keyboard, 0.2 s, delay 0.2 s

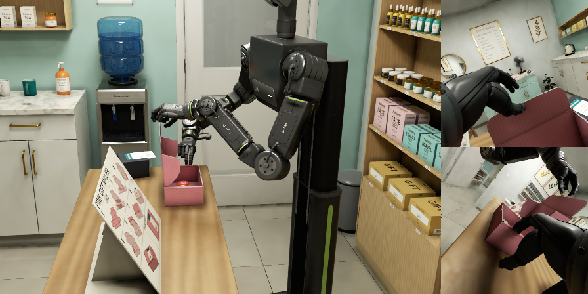R -116 706 1865, -4 87 -48, -6 -48 -87, 67, tips 12 0 104, 20 79 105, 5 82 105, -8 34 55, -18 33 50. L -204 484 1694, -55 74 39, 82 56 9, 32, tips 12 -17 104, 20 -62 105, 6 -61 105, -8 -33 56, -18 -33 50. Base. Camera 768, 0 32 95, 100 -1 0

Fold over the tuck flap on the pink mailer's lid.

R> x15 middle 0 -1 0 L> f9 x17 thumb 0 -3 0 index 0 5 0 middle 0 4 0
